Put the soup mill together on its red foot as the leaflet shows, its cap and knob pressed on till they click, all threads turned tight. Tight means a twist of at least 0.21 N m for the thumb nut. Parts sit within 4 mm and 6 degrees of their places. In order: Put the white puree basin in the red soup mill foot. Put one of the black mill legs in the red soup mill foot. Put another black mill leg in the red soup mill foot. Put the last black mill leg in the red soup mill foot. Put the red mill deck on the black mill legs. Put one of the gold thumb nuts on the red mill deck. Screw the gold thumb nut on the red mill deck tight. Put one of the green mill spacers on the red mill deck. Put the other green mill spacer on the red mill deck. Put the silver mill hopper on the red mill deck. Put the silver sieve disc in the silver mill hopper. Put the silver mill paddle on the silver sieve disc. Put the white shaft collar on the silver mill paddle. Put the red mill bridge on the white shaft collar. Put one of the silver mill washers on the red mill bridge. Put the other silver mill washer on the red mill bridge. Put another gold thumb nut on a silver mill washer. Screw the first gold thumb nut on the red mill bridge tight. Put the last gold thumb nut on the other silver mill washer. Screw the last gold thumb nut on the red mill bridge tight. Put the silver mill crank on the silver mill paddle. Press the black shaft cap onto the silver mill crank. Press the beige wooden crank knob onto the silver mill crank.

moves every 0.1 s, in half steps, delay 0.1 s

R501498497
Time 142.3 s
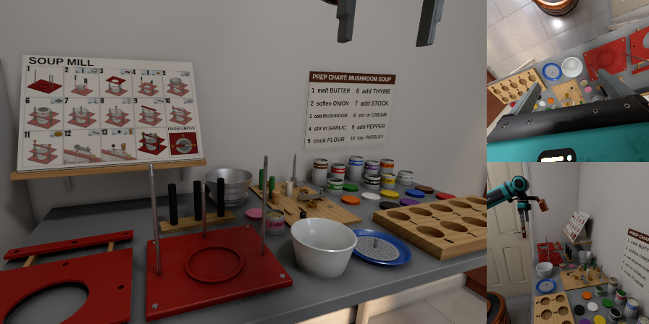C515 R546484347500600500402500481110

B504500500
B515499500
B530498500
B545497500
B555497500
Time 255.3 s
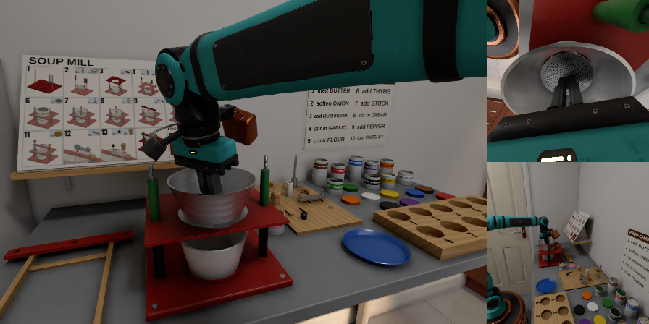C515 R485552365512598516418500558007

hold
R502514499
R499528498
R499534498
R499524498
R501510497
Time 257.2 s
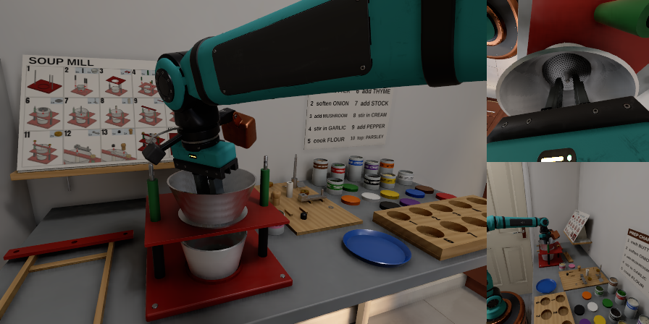C515 R485552365512598516418500557020

R520380531499506503500
R535396558499508503500
R551434589497510505500
R560470607497512505508
R566500618497514505500
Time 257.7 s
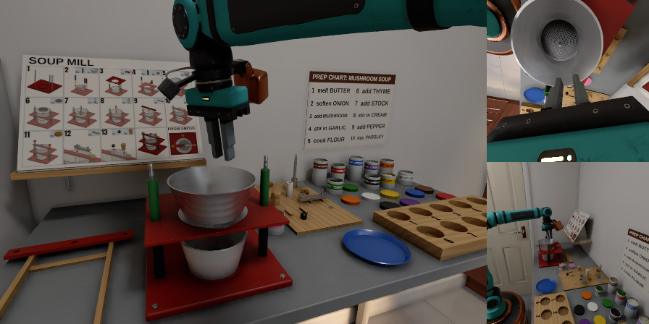C515 R492530379510599514421499562026

R568514619497516505500
R568520619497516505500
R568522619497516505500
R568522619497516505500
R568522619499514503500
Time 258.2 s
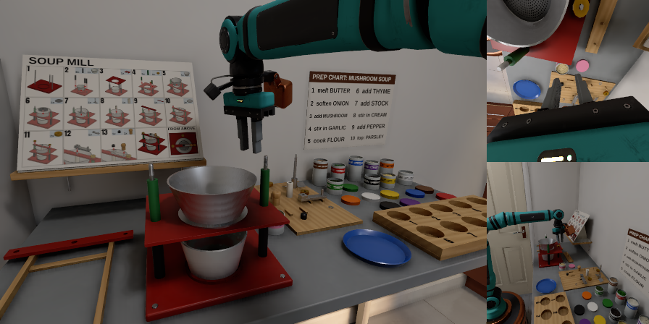C515 R504534402507599510428498570028

R568522619499514503500
R567522620497514503500
R567522620497516505500
R567520620497516505500
R568520617497516505500
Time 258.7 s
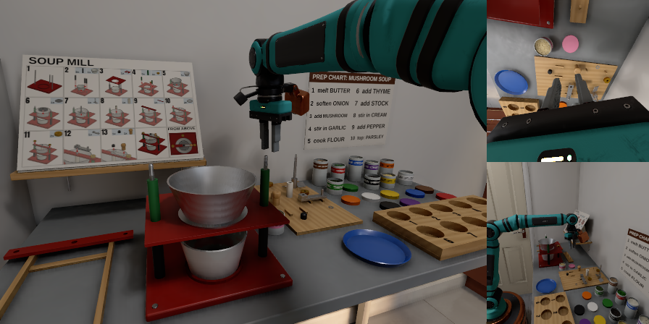C515 R520539431505600507437498578028

R568520617497514503500
R568522617497514503500
R566522618497514503500
R565522616497516503500
R565520616497516503500
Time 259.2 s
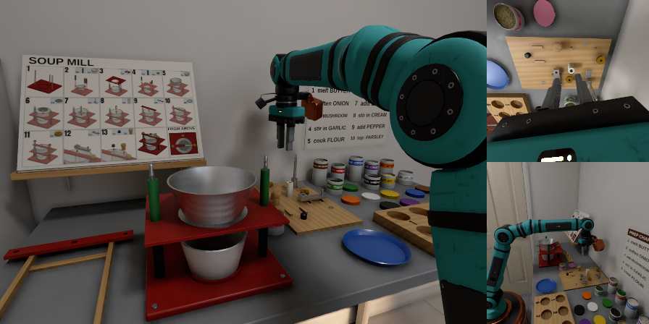C515 R534544456502600503446499584028

R565520614497514503500
R561520609497514503500
R550524587497512503500
R534524563
R518516532
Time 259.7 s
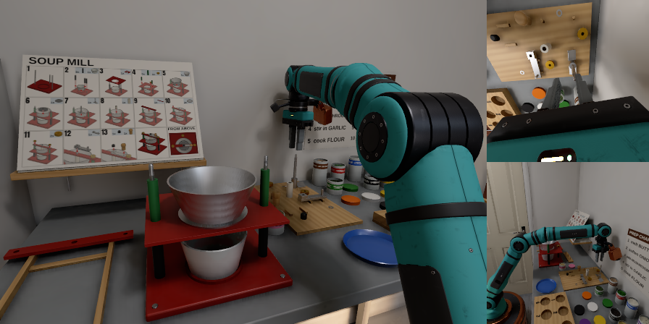C515 R546549478500600500455500589028

R506506513
hold
hold
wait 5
R497496497
hold
